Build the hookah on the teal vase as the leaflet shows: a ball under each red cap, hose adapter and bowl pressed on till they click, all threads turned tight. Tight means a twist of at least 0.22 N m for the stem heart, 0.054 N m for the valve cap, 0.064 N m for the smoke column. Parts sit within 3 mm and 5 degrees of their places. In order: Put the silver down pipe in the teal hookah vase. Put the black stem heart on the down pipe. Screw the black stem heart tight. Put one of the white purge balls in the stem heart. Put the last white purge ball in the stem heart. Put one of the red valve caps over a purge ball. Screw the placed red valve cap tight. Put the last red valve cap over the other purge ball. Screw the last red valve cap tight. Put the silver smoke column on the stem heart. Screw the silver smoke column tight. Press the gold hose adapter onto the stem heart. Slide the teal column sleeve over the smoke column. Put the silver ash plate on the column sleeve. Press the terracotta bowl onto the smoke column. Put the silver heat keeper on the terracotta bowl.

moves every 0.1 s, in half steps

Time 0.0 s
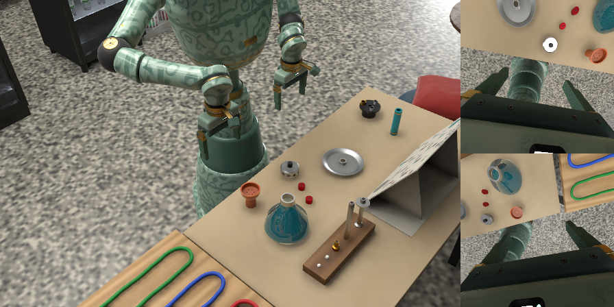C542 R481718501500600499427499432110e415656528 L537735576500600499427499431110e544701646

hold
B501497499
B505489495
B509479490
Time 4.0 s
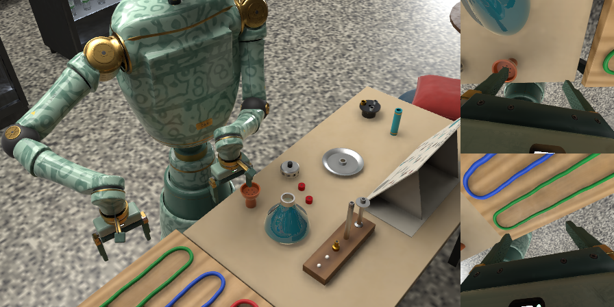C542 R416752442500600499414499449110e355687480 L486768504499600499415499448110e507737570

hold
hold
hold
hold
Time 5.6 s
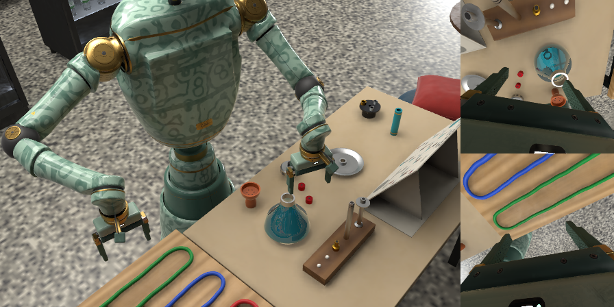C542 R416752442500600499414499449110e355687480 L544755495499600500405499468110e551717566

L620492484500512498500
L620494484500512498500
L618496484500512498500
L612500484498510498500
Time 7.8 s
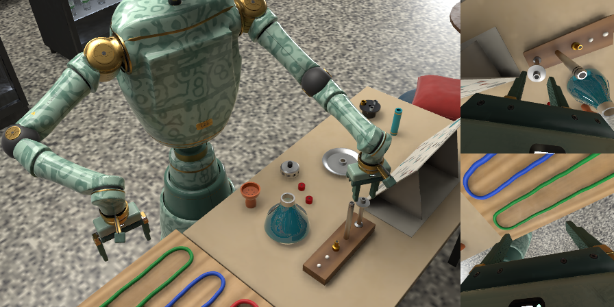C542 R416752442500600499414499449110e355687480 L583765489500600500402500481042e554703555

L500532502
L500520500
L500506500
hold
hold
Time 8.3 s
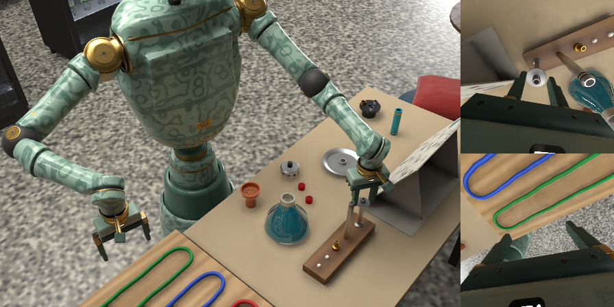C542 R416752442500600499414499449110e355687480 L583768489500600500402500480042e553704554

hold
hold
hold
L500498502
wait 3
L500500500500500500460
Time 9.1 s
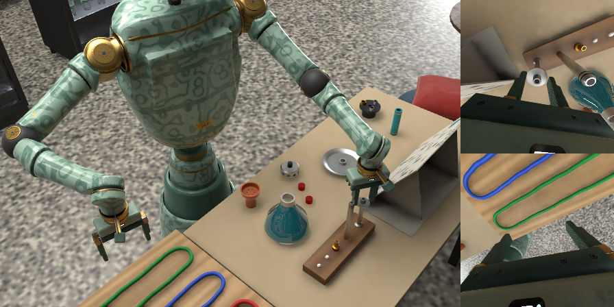C542 R416752442500600499414499449110e355687480 L583768489500600500402500480042e553704555

L500500500500500500460
L500498500500500500472
L500498502
hold
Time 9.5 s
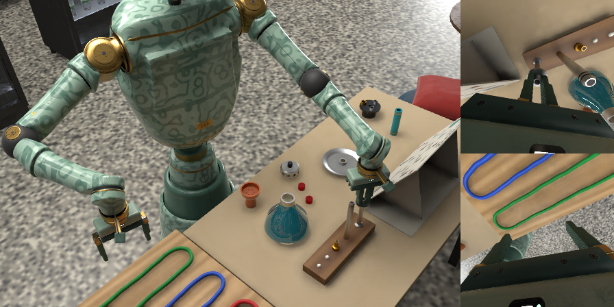C542 R416752442500600499414499449110e355687480 L583768489500600500402500480015e553704555

hold
hold
L500476500
L500452500
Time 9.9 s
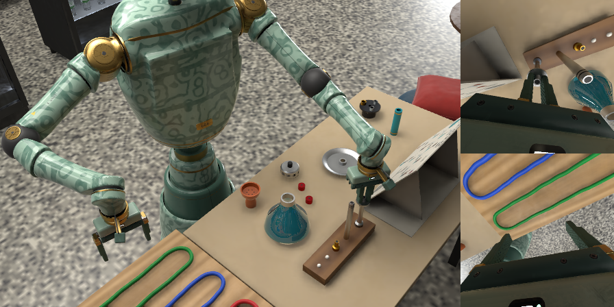C542 R416752442500600499414499449110e355687480 L584765489500600500402500480015e554704555

L496432500
L490420500
L478408501
L460400503
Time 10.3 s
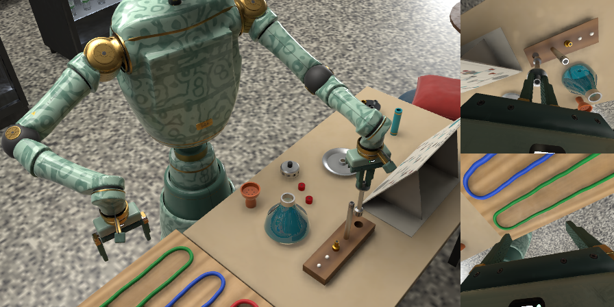C542 R416752442500600499414499449110e355687480 L580747489500600500402500480015e557703557

L440404504e512492506
L424416505e524474509
L410432505e536456513
L400446507e536446509
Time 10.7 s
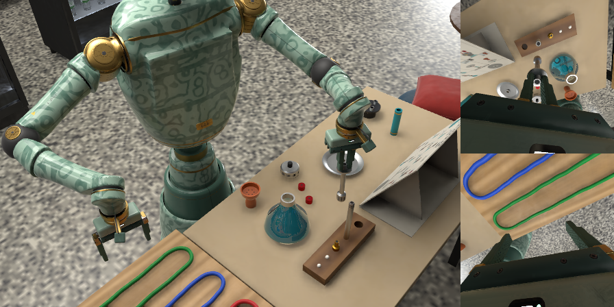C542 R416752442500600499414499449110e355687480 L563731490501600499402501480015e562698560

L392462512e522458501
L388472512
L386484510
L394494508
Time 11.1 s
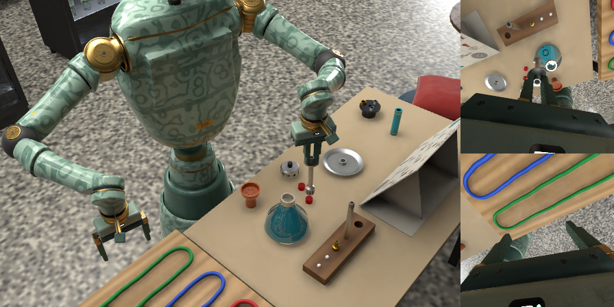C542 R416752442500600499414499449110e355687480 L540726492501600500402501480015e564691559

L416506507
L444512504
R500498502 L470510503
hold
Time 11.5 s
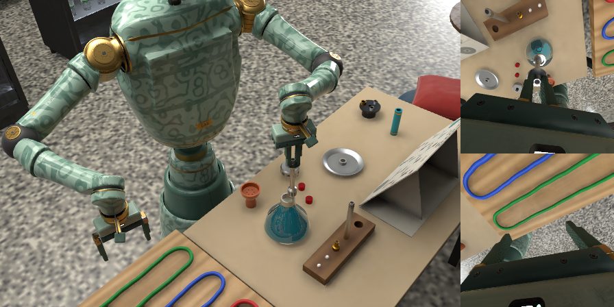C542 R416751442500600499414499449110e355687480 L530728493500600500402500480015e562691556

hold
hold
L492506504e496512500
L486510508
L486510508
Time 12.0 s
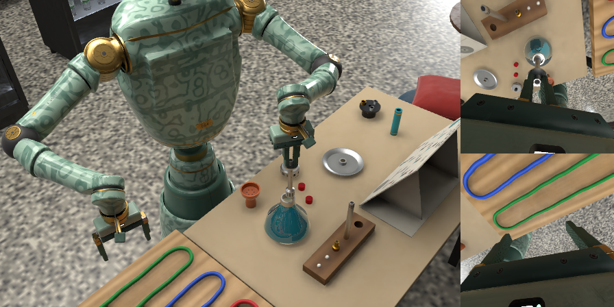C542 R416752442500600499414499449110e355687480 L528729493500600500402500481015e561693556

L490508506
L492512504
L496512502
L500514500
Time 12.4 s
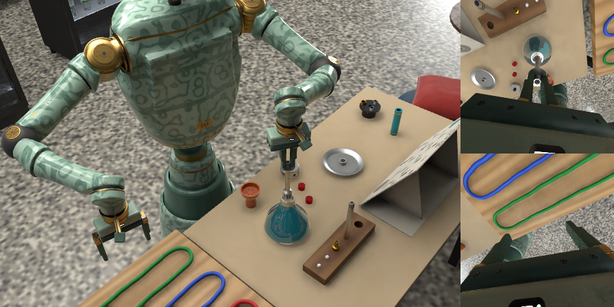C542 R416751442500600499414499449110e355687480 L527731494500600500402500480015e560695556

L500514500
L500514502
L500512502
hold
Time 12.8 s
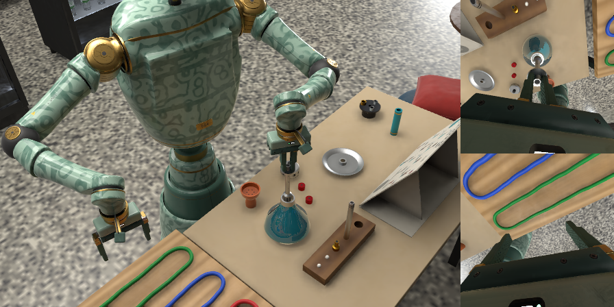C542 R416751442500600499414499449110e355687480 L527735494500600500402500480015e560697557

L500502500
hold
hold
L500520502
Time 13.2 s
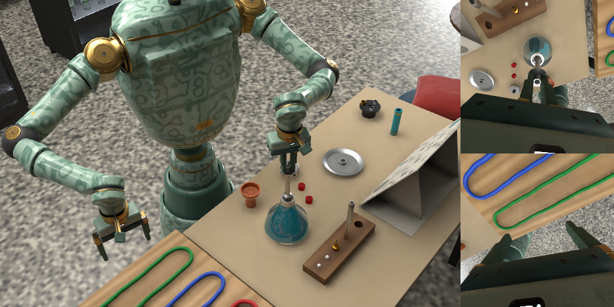C542 R416751442500600499414499449110e355687480 L527735494500600500402500480015e560698557

L500542500e482536509
L498554500e476546511
L498558500
L500562500
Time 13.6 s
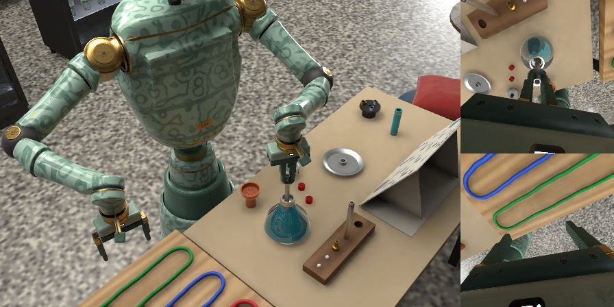C542 R416752442500600499414499449110e355687480 L527746494500600500402500480015e555706559

L502562498
L500562500
L500558500
L500544500
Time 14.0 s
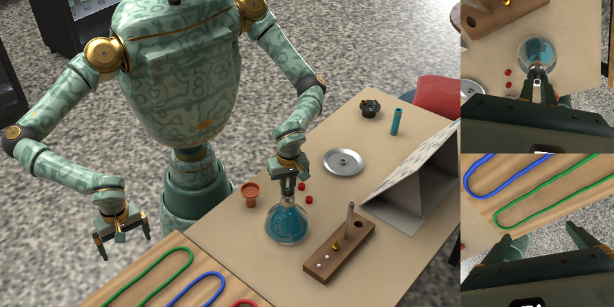C542 R416751442500600499414499449110e355687480 L527760493500600501402500480015e551714562

L500530500
L498514500
hold
hold
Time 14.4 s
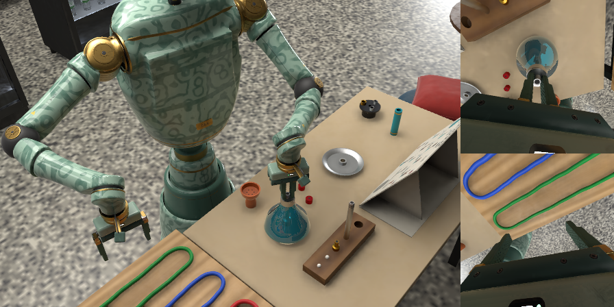C542 R416751442500600499414499449110e355687480 L527763493500600500402500480015e550715562

L498506502500500500519
hold
hold
L500500500
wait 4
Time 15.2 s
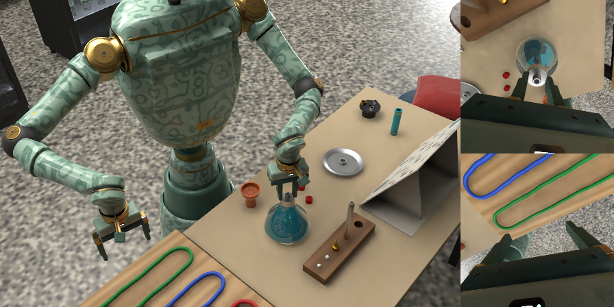C542 R416751442500600499414499449110e355687480 L527763493500600500402500480034e550715562

L502476500500500500540
L508450502500502500540
L536436509500508500540
L571438520500514500540
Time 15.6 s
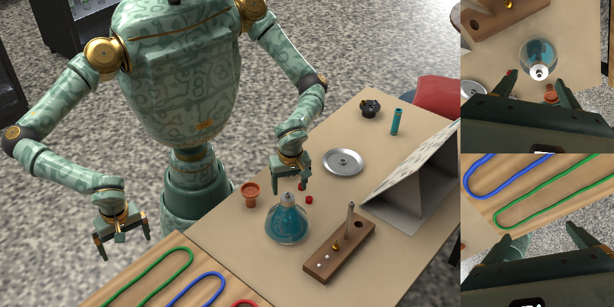C542 R416752442500600499414499449110e355687480 L529756493500600500402500482076e554711562

L597446531500518500535
L609458540500520500500e550476550
L612470548502520502500e544484557
L612476554502522502500e540484561
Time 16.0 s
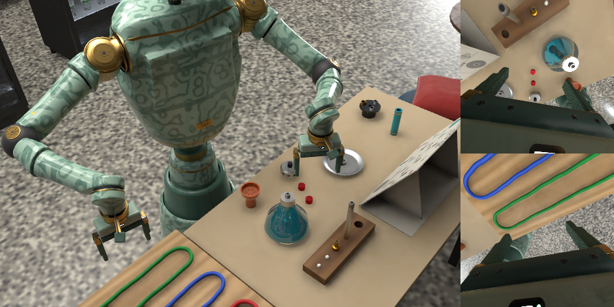C542 R416751442500600499414499449110e355687480 L552745502500600499400500497110e565705573

L610482560502524500500e536484565
L606484564500524498500e532486567
L602488571500524500500e528488569
L601490577500524500500e522490569
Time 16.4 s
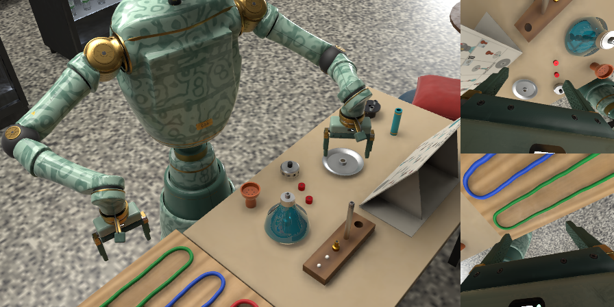C542 R416752442500600499414499449110e355687480 L576742516499600499401499515110e572702587

L595494583502526498500e516490569
L591496587502526498500e512488572
L585500591500526500500e511488574
L581502595500526500500e507488574
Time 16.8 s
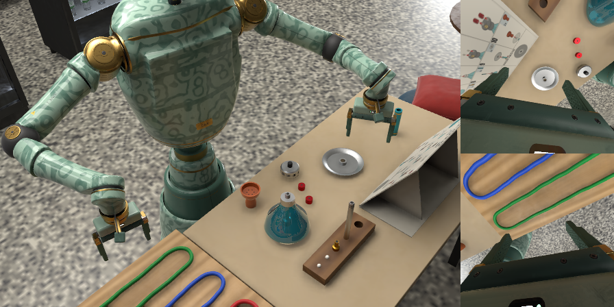C542 R416751442500600499414499449110e355687480 L595741534499600499406500534110e575700603

L575504601500528500500e503486574
L572506604502528500500
L566510608502528498500
L558512610500528498500
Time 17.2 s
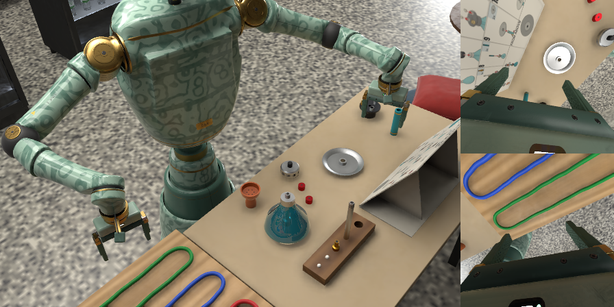C542 R416751442500600499414499449110e355687480 L611743556500600500415500552110e575696619

L552514612500528500500e489478574
L546516615500528500500e484480569
L538522615500526500500e480482565
L532524615502526500500e476494557
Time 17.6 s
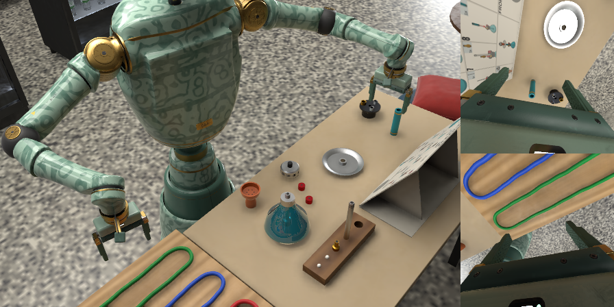C542 R416751442500600499414499449110e355687480 L620746578500600499425501567110e571692634

L526530617502526500500e468516549
L522534619502526500500
L514538620502526500500
L508544620502524500500
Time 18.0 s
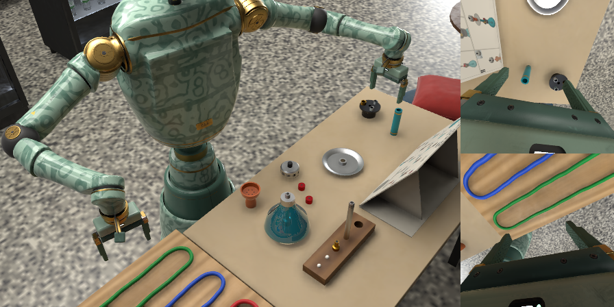C542 R416751442500600499414499449110e355687480 L626754606500600499441501581110e564696644

L502554616500522500500
L498562608500522500500
L493574600502522500500
L491582588502520500500
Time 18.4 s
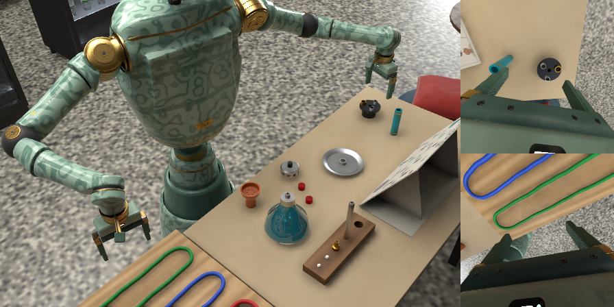C542 R416751442500600499414499449110e355687480 L626767630500600499456501590110e556703648

L490582560502516500500
L493572530502510500500
L496544510
hold
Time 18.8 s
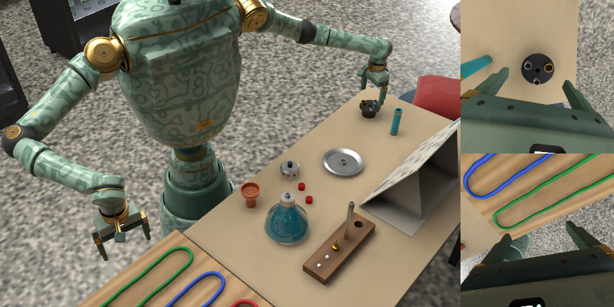C542 R416751442500600499414499449110e355687480 L625781639500600500463500593110e555708645

L498504496500502498500
hold
L498500498500500500500
hold
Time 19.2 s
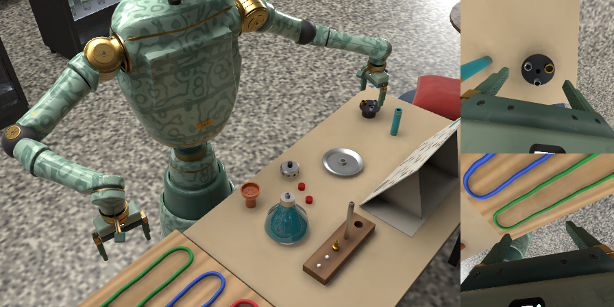C542 R416751442500600499414499449110e355687480 L624781639500600500464500593110e555708645

hold
L502520504
L504540508
L504550506
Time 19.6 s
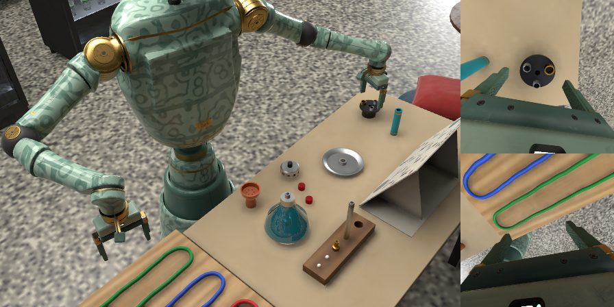C542 R416751442500600499414499449110e355687480 L625785639500600500464500593110e556709643

L502548504
L500546502
L500540502502500500500
L500524500
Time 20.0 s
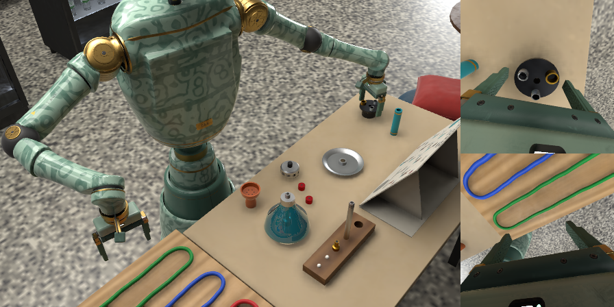C542 R416751442500600499414499449110e355687480 L625796640499600500464500593110e559711635

hold
hold
hold
hold
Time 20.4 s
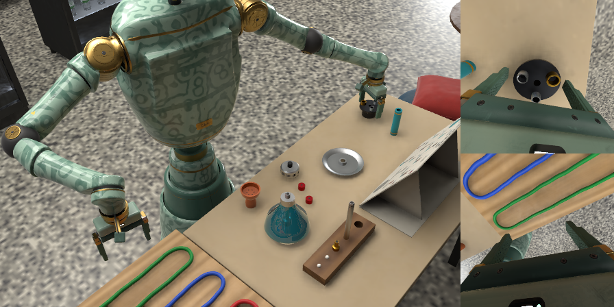C542 R416751442500600499414499449110e355687480 L625797639500600500464500593110e560712634

hold
L502500502
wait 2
L500500500
hold
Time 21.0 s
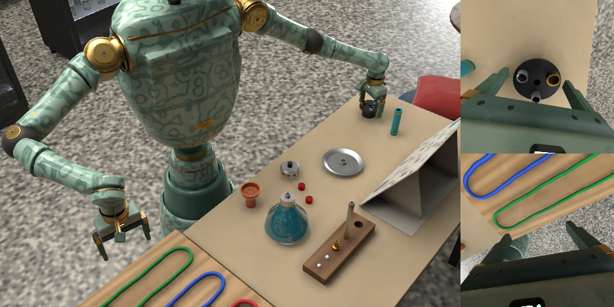C542 R416751442500600499414499449110e355687480 L625797640500600500464500593110e560711634

L500500500500500500460
L500500500500500500460
L500498500500500500460
L500498500500500500460
L500498500500500500490
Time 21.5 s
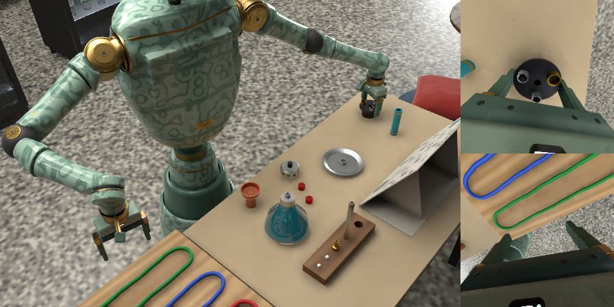C542 R416751442500600499414499449110e355687480 L625797640499600501464499593083e560711634

L500498500500500500490
L500498500500500500490
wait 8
L498472498
L498444492
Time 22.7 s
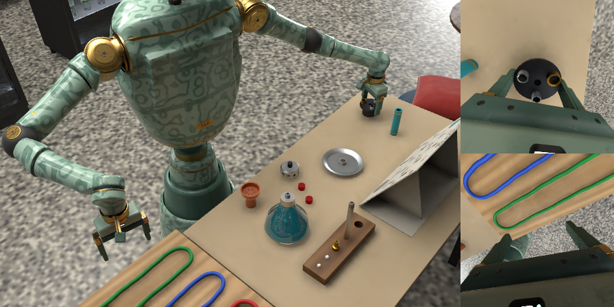C542 R416751442500600499414499449110e355687480 L625793639500600501464499593083e559711636

L495418472
L492404448498500500500
L485406424
L481418409
